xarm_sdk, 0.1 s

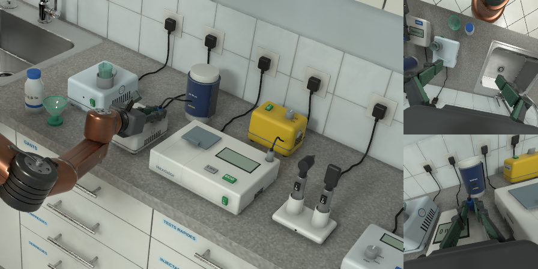R 650 -515 94, 96 0 -29, 0 -100 0, 19. L 640 -108 381, 0 0 -100, 0 100 0, 138. Camera -728 -1484 1160, 72 42 -56, 57 -82 12
right.set_servo_cartesian([649.6, -514.8, 93.6, -179.5, -73.0, -0.4])
right.set_gripper_position(114)
left.set_servo_cartesian([639.7, -108.0, 381.0, 180.0, -0.1, -180.0])
left.set_gripper_position(850)

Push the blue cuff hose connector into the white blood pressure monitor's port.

right.set_servo_cartesian([649.2, -514.7, 89.5, -179.7, -73.2, -0.2])
right.set_gripper_position(3)
left.set_servo_cartesian([639.5, -107.9, 381.1, 180.0, -0.1, -180.0])
